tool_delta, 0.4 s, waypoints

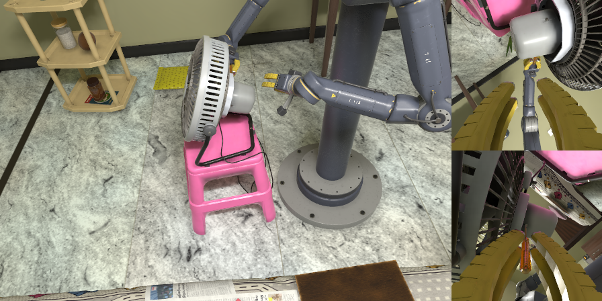R -75 925 1276, 2 2 -100, 86 52 3, 9. L 92 804 1033, -45 47 76, -82 -55 -15, 35. Camera 1589, -7 74 66, 100 10 0

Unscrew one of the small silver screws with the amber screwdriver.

R495510499500499604491 L500500500500500500499
